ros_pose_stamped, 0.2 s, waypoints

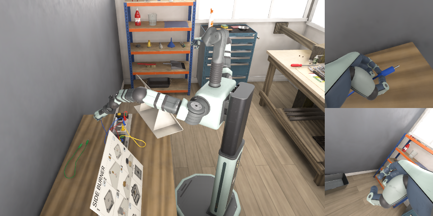R 491 -623 1181, 33 25 -91, 90 -37 22, 11, tips 15 23 91, 15 56 92, 5 37 62, -9 33 55. L 728 280 910, 39 -27 -88, -56 -83 0, 1, tips 15 -28 90, 16 -47 91, 5 -37 60, -9 -34 53. Base. Camera -336 1129 1839, 46 -70 -55, -84 -54 -1
right_pose: {position: {x: 0.4911, y: -0.6229, z: 1.1809}, orientation: {x: -0.801, y: -0.561, z: -0.211, w: 0.009}}
right_gripper: {position: 0.0108}
right_thumb: {thumb_x: 0.0147, thumb_y: 0.0230, thumb_z: 0.0909}
right_index: {index_x: 0.0149, index_y: 0.0559, index_z: 0.0917}
right_middle: {middle_x: 0.0055, middle_y: 0.0368, middle_z: 0.0619}
right_ring: {ring_x: -0.0086, ring_y: 0.0335, ring_z: 0.0554}
left_pose: {position: {x: 0.7281, y: 0.2801, z: 0.9099}, orientation: {x: 0.928, y: -0.284, z: 0.230, w: 0.072}}
left_gripper: {position: 0.0009}
left_thumb: {thumb_x: 0.0147, thumb_y: -0.0281, thumb_z: 0.0897}
left_index: {index_x: 0.0156, index_y: -0.0466, index_z: 0.0907}
left_middle: {middle_x: 0.0052, middle_y: -0.0367, middle_z: 0.0598}
left_ring: {ring_x: -0.0087, ring_y: -0.0340, ring_z: 0.0530}
base: {forward: 0.0000, left: 0.0000, turn_left: 0.000}

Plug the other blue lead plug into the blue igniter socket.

right_pose: {position: {x: 0.4914, y: -0.6230, z: 1.1806}, orientation: {x: -0.801, y: -0.561, z: -0.210, w: 0.009}}
right_gripper: {position: 0.0107}
right_thumb: {thumb_x: 0.0149, thumb_y: 0.0229, thumb_z: 0.0904}
right_index: {index_x: 0.0149, index_y: 0.0561, index_z: 0.0917}
right_middle: {middle_x: 0.0055, middle_y: 0.0370, middle_z: 0.0620}
right_ring: {ring_x: -0.0086, ring_y: 0.0335, ring_z: 0.0555}
left_pose: {position: {x: 0.7251, y: 0.2809, z: 0.9367}, orientation: {x: 0.928, y: -0.284, z: 0.229, w: 0.073}}
left_gripper: {position: 0.0000}
left_thumb: {thumb_x: 0.0149, thumb_y: -0.0331, thumb_z: 0.0875}
left_index: {index_x: 0.0164, index_y: -0.0424, index_z: 0.0879}
left_middle: {middle_x: 0.0052, middle_y: -0.0367, middle_z: 0.0572}
left_ring: {ring_x: -0.0087, ring_y: -0.0340, ring_z: 0.0511}
base: {forward: -0.0001, left: -0.0001, turn_left: 0.000}
